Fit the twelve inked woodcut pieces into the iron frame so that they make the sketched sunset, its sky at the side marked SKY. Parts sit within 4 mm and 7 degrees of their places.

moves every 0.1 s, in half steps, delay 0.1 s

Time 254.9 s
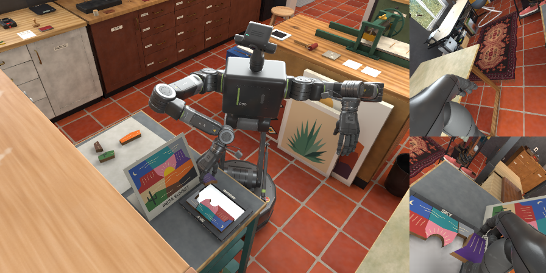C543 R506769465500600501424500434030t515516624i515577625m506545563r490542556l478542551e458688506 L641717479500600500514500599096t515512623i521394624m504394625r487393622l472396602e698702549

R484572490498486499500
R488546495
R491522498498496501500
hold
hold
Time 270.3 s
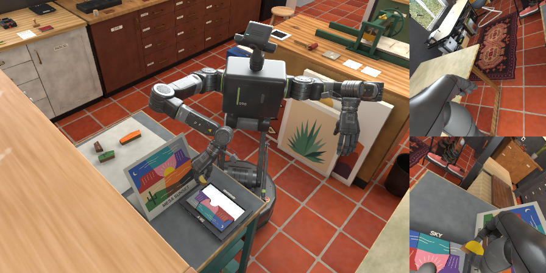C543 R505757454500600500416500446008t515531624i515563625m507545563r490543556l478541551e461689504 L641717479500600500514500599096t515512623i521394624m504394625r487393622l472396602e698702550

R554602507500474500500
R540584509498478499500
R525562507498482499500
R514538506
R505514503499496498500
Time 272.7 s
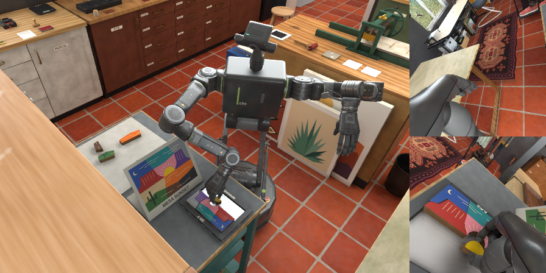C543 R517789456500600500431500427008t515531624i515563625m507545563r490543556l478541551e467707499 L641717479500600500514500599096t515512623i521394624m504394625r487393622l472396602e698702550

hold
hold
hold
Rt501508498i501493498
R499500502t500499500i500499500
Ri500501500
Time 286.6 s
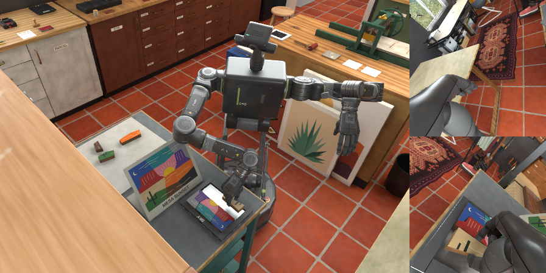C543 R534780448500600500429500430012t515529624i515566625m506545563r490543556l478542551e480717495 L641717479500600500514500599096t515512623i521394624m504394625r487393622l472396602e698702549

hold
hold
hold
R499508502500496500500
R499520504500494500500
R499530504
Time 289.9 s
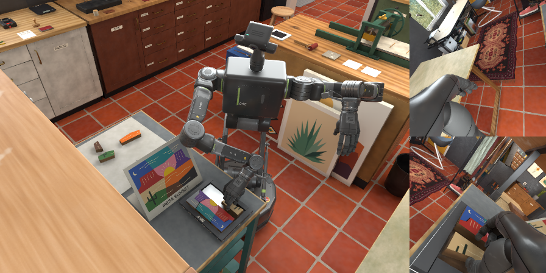C543 R533787447479595478434470431021t515522624i515572625m506543574r490540566l478539559e488721493 L641717479500600500514500599096t515512623i521394624m504394625r487393622l472396602e698702549

R482498481
R485498484
R490498488
R494498495
hold
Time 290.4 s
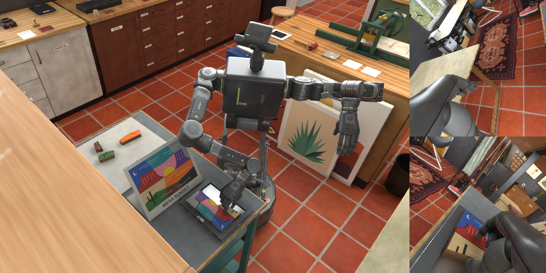C543 R530787443479595478434470431021t515522624i515572625m506543574r490540566l479539560e487721494 L641717479500600500514500599096t515512623i521394624m504394625r487393622l472396602e698702549

R498498501
hold
hold
R501484504505500494500t500494500i500506500e495484497
R502468508511500488500t500492500i500508500
R493444511518496482500
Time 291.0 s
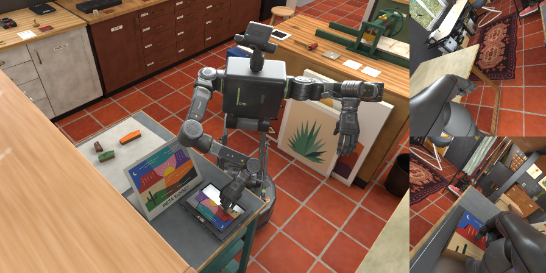C543 R531786444482596480433473430025t515519624i515575625m506543574r490540566l479539560e485718493 L641717479500600500514500599096t515512623i521394624m504394625r487393622l472396602e698702549

R480428517521492481500
R463404530516486485500e421436522
R451390544510480491500
R441384553506474494500
R434388560507474496500
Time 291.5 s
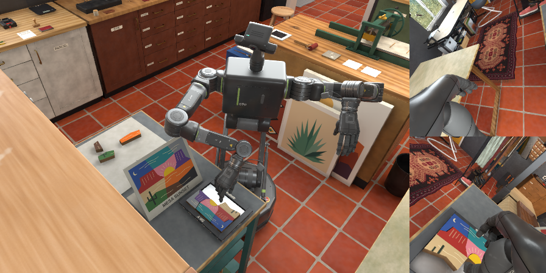C543 R523764451495600492440491421033t515514624i515580625m506544574r490540566l479539560e464703501 L641717479500600500514500599096t515512623i521394624m504394625r487393622l472396602e698702549

R430394565508472498500e400436578
R425402569506472498500
R420408572506472498500
R414418576506472498500
R412426581506470498500
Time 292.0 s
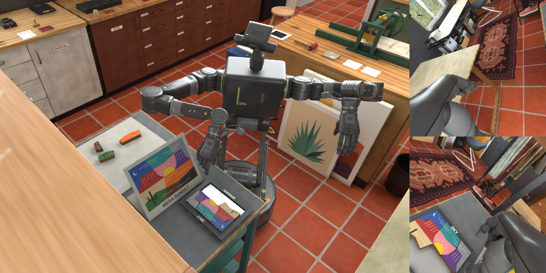C543 R505738468499600496461496408033t515514624i515580625m506544574r490540566l479539560e438692526 L641717479500600500514500599096t515512623i521394624m504394625r487393622l472396602e698702550

R407436585506470498500
R403448588504472499500
R402458590504472499500
R400468591502472501500
R398478591502472501500
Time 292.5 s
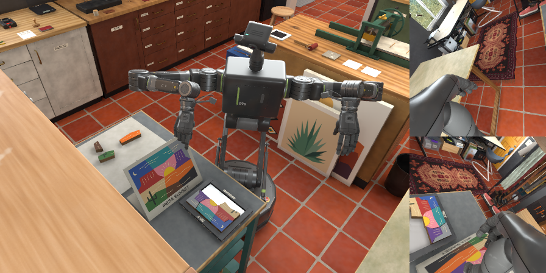C543 R480724490500600499486499401033t515514624i515580625m506544574r490540566l479539560e424697569 L641717479500600500514500599096t515512623i521394624m504394625r487393622l472396602e698702550

R397490594502472499500e517556673
R397500594502472499500e534560655
R396510592502472499500e548564632
R398518591502470501500e553556612
R401530588501470502500e556548594
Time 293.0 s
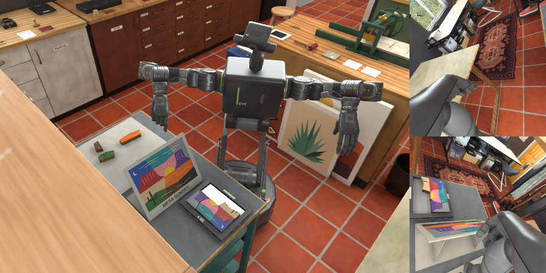C543 R451724517501600500514499401033t515514624i515580625m506544574r490540566l479539560e433713607 L641717479500600500514500599096t515512623i521394624m504394625r487393622l472396602e698702550

R403540586501470502500e552542574
R403550586502470501500e547540557 Le501500498
R408560582502470501500e539536540
R413570579501470502500
R418582575501470502500
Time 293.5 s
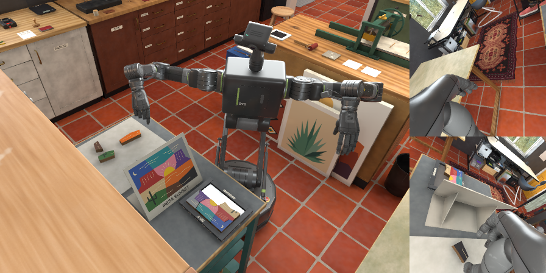C543 R429736537501600499537499407033t515514624i515580625m506544574r490540566l479539560e444722622 L641717479500600500514500599096t515512623i521394624m504394625r487393622l472396602e698702549

R423586569501470502500
R427594564502472501500e507514502
R433600560502472501500e500516494
R437604555501474502500e494514487
R446600548501476502500e492508486
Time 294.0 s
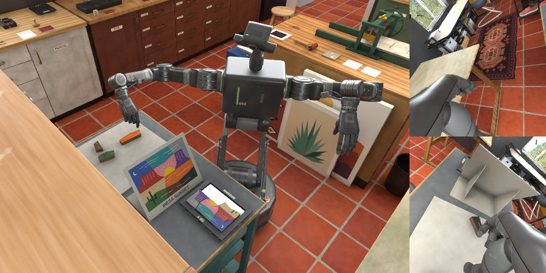C543 R409761555501600500559499419033t515514624i515580625m506544574r490540566l479539560e446726622 L640717479500600500514500599096t515512623i521394624m504394625r487393622l472396602e698702549

R455590539501480502500e488510481
R469570528501484502500
R480546517501490502500
R490522509501494502500
R497506503501498502500
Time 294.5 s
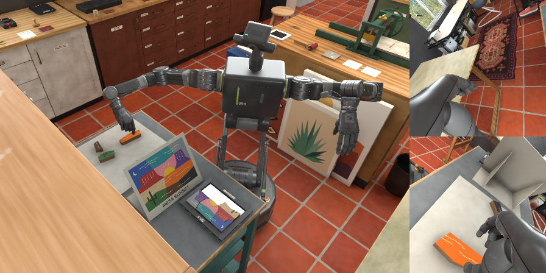C543 R400780563501600500570499428033t515514624i515580625m506544574r490540566l479539560e443728618 L640717479500600500514500599096t515512623i521394624m504394625r487393622l472396602e698702549

hold
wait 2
R501498498
R503498495
hold
R503498495
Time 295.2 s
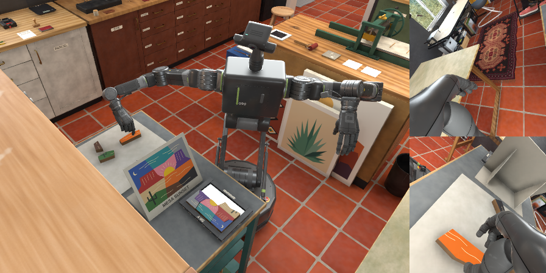C543 R400780563500600500570500429033t515514624i515580625m506544574r490540566l479539560e443728618 L640717479500600500514500599096t515512623i521394624m504394625r487393622l472396602e698702549

hold
hold
R499512498
R500526500
R500536500
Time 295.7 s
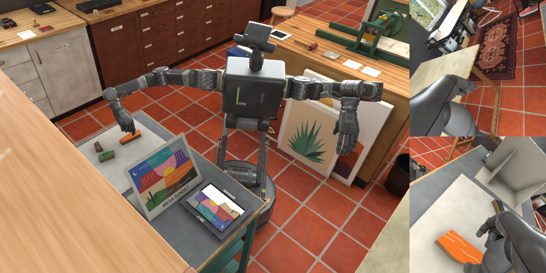C543 R400782563500600500570500429033t515514624i515580625m506544574r490540566l479539560e443728618 L640717479500600500514500599096t515512623i521394624m504394625r487393622l472396602e698702549

R501536498
R501528498
R501516498
R500506500
hold
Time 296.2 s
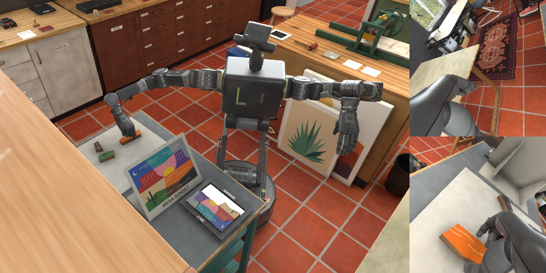C543 R400789562500600500570500429033t515514624i515580625m506544574r490540566l479539560e443730617 L640717479500600500514500599096t515512623i521394624m504394625r487393622l472396602e698702549

hold
R501498498
Rt500504500i500497500
Rt500509500i500492500
Rt500512500i500488500
Rt500502500i500498500
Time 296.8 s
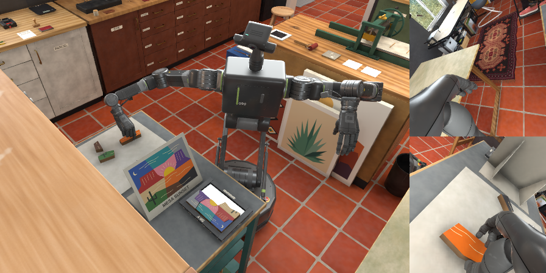C543 R400789563500600500570500429023t515521624i515574626m506544574r490540566l479539560e443730617 L640717479500600500514500599096t515512623i521394624m504394625r487393622l472396602e698702549

Rt500505499i500495499m500500499r500500499l500500499
Rt500510498i501490498m500500497r500500497l500500497
Rt501513497i502487497
Rm500500497r500500497l501500497
Rt501515497i501485497m500500497r500500497l501501498
Ri501486497m500500497l501501498
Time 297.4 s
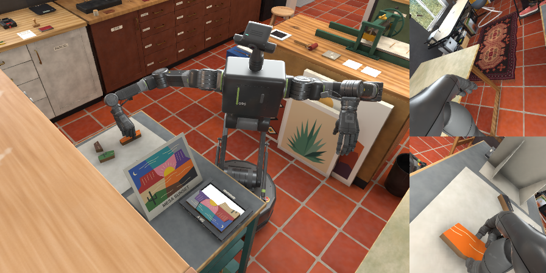C543 R400789563500600500570500429022t515522624i516572625m506544570r490540563l479539556e443730617 L640717479500600500514500599096t515512623i521394624m504394625r487393622l472396602e698702549

Rm500500497r500500497l500500498
hold
R501494498m500500497r500501497l500500498
R501480498
R502460493t501514497m500500497r500501498l500501498
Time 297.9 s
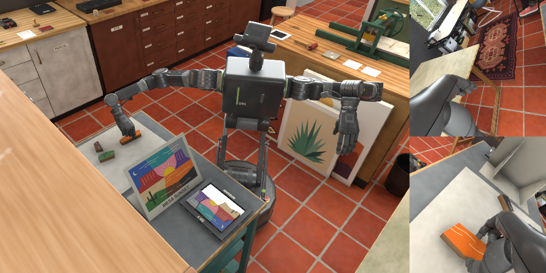C543 R400789562500600500570500429021t515522624i515572625m506544566r490540559l479540553e443730617 L640717479500600500514500599096t515512623i521394624m504394625r487393622l472396602e698702549

R503436482500506500500
R504416465500512500500m500501498r499501498
R507402446502520499500e494482500
R511394426502526499500m500501499r500501499l500501499e489486491
R516396416500530500500
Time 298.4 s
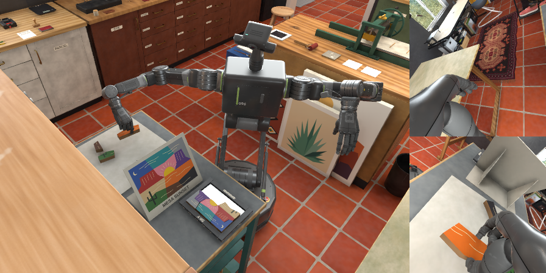C543 R401769554500600500562500422022t515522624i515572625m506545563r490542556l478541552e442725617 L640717479500600500514500599096t515512623i521394624m504394625r487393622l472396602e698702549

R521398410500532500500r500502499
R528404408500536500500
R534406404500538500500e478480475
R539414402500538500500e476482470
R545418401498540501500
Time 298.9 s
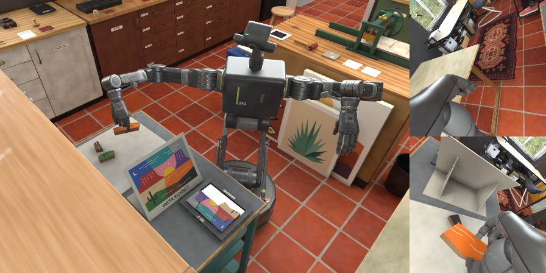C543 R408744531500600500535500407022t515522624i515572625m506545563r490543556l478542551e436719611 L640717479500600500514500599096t515512623i521394624m504394625r487393622l472396602e698702549

R553426400498542499500
R561434398499544498500
R567444396500544500500
R572452394500544500500
R579464397499546498500
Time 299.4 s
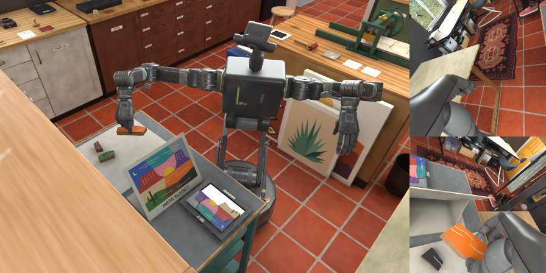C543 R423727505500600500499500400022t515522624i515572625m506545563r490543556l478542551e428709597 L640717479500600500514500599096t515512623i521394624m504394625r487393622l472396602e698702549

R586472399498546499500
R592480405498548501500
R601488413500548500500
R614496434500548500500e500450377
R625500458499546498500e509448378
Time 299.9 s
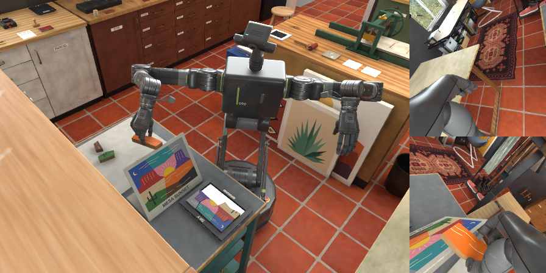C543 R447722482500600500459500409022t515522624i515572625m506545563r490543556l478542551e424697568 L640717479500600500514500599096t515512623i521394624m504394625r487393622l472396602e698702550

R629502486498544501500e519446383
R631506504500542500500e530448380
R631510511500542500500e548448368
R627520505499544498500e567432369
R619538485501544498500e593416372
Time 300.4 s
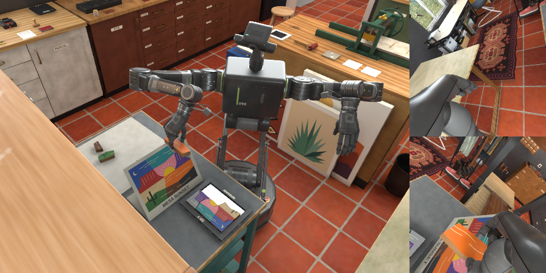C543 R484725480500600499425499434022t515522624i515572625m506545563r490543556l478542551e435682536 L641717479500600500514500599096t515512623i521394624m504394625r487393622l472396602e698702550

R606558464501542498500e612416380
R595576455502532499500e615446390
R585586457500520500500e600496401
R575600465499504498500e579534415
R560610471499490498500
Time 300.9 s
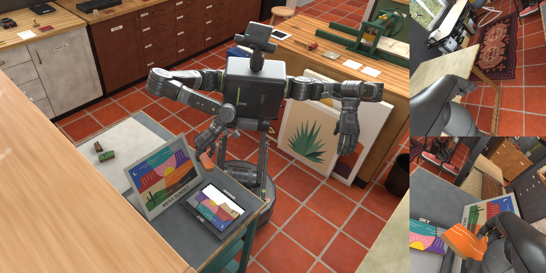C543 R507742472499600500411499454022t515522624i515572625m506545563r490543556l478542551e461674509 L641717479500600500514500599096t515512623i521394624m504394625r487393622l472396602e698702549

R546618478499474498500
R535616483499464498500
R522604491499460498500
R513588496499460498500
R504564499498468499500
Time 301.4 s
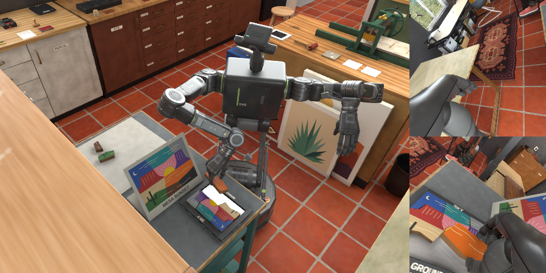C543 R517771467499600501426500433022t515522624i515572625m506545563r490543556l478542551e468690500 L641717479500600500514500599096t515512623i521394624m504394625r487393622l472396602e698703549

R501544502498476499500
R498520501
hold
R498498501
hold
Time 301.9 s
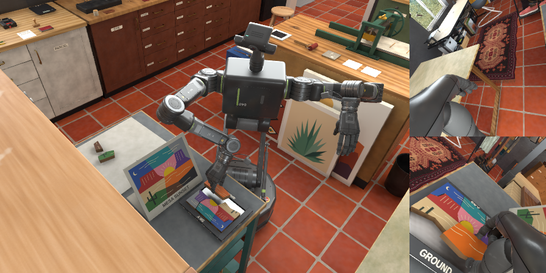C543 R518780467500600500436500423022t515522624i515572625m506545563r490543556l478542551e467694500 L641717479500600500514500599096t515512623i521394624m504394625r487393622l472396602e698703549

hold
hold
R497498503
R495498504
R497498503
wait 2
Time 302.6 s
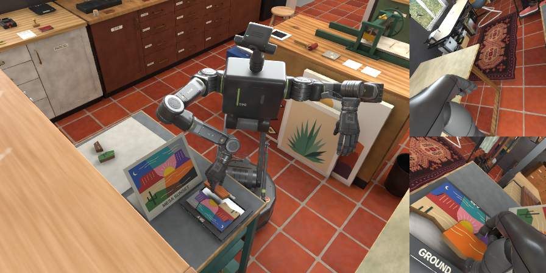C543 R518780467500600499436500423022t515522624i515572625m506545563r490543556l478542551e466694500 L641717479500600500514500599096t515512623i521394624m504394625r487393622l472396602e698703549

R499508502
R499520502
R499530502
R499532502
R499528502
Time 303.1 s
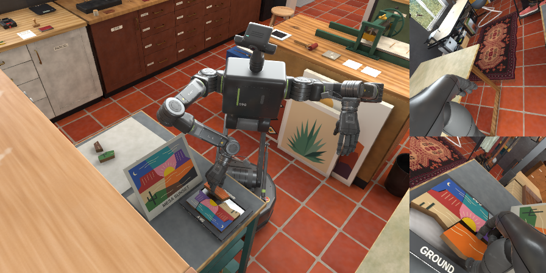C543 R518785467500600500436500423022t515522624i515572625m506545563r490543556l478542551e467698499 L641717479500600500514500599096t515512623i521394624m504394625r487393622l472396602e698703549

R498522501
R498514501
R499508502
hold
hold
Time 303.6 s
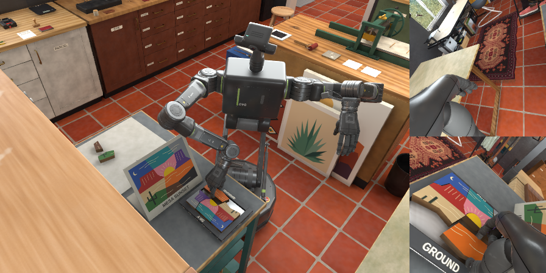C543 R518789467500600500436500423022t515522624i515572625m506545563r490543556l478542551e467701499 L641717479500600500514500599096t515512623i521394624m504394625r487393622l472396602e698703549

R498498501
hold
Rt501511498i501489498
Rt500504500i500496500
Rt500499500i500501500
Rt500499500i500501500
Rt500498500i500502500
Rt500498500i500502500
Rt500496500i500504500
Ri500503500m500499502r500499502l500499501
Rt500497500m500499506r500498504l500498504
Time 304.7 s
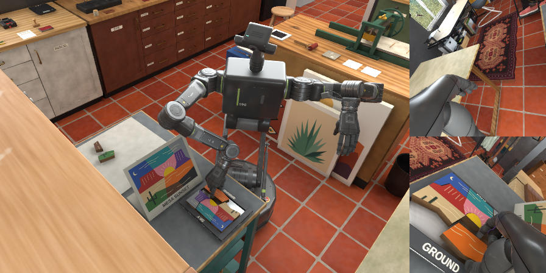C543 R518789467500600499436500423030t515517624i515578625m506545563r490543556l478542551e467700499 L641717479500600500514500599096t515512623i521394624m504394625r487393622l472396602e698703549

Rm500500507r500496505l501497504
Rm500500506r500498506l501499505
Rm500500506
R500498500499500502500l500500503
R504496499490500509500r500500502
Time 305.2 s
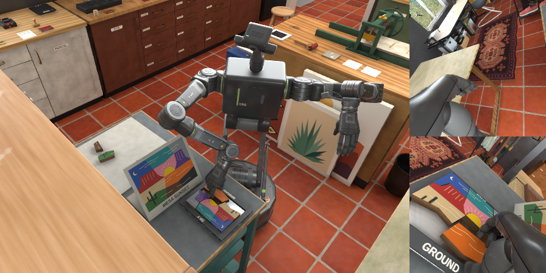C543 R518789467499600498436498423031t515515624i515578625m506544573r490540563l478539558e468700498 L641717479500600500514500599096t515512623i521394624m504394625r487393622l472396602e698703549

R506492500481500518500r500500502l500500502
R508490500477500520500m500500501r500500502e535526485
R505490494478500517500e526526490
R493496490r500500501
R482500489495500504500
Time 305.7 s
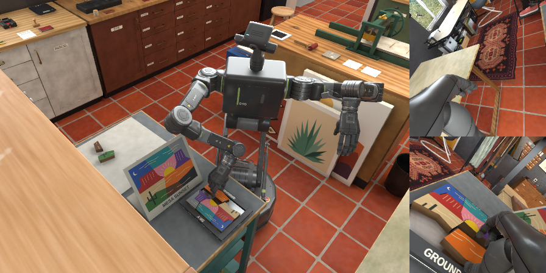C543 R518787465486598483437478425031t515515624i515578625m506544574r490540566l478539559e474704496 L641717479500600500514500599096t515512623i521394624m504394625r487393622l472396602e698702549

R477498486
R479498486
R484498490
R488498495
hold
